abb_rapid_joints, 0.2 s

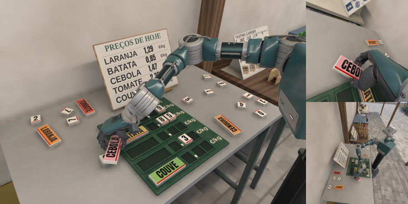R joints 83 19 -100 85 46 -64 77, 638 37 940, 1 1 -100, 100 4 1, 41, tips 15 19 124, 24 75 125, 6 75 125, -10 42 56, -22 41 51. Torso joints 750. Base. Camera 450 584 1536, 8 -81 -58, -99 -12 3
MoveAbsJ [82.9,19.5,-99.7,84.7,46.5,-64.0,77.4], vmax, fine, tool0;
g_MoveTo 41.3;
Set_thumb [14.7,18.6,124.5];
Set_index [24.1,74.8,125.3];
Set_middle [6.5,75.1,125.1];
Set_ring [-10.0,42.2,56.0];
Set_little [-21.6,41.4,51.0];
Set_torso [749.8];
Set_base [0.0,0.0,0.0];

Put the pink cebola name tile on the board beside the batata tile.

MoveAbsJ [82.0,20.1,-99.3,92.8,43.7,-81.2,98.6], vmax, fine, tool0;
g_MoveTo 26.8;
Set_thumb [15.7,30.6,122.5];
Set_index [23.5,68.9,124.3];
Set_middle [6.3,68.8,123.4];
Set_ring [-10.1,42.4,55.8];
Set_little [-21.1,41.2,51.5];
Set_base [0.1,0.1,0.0];
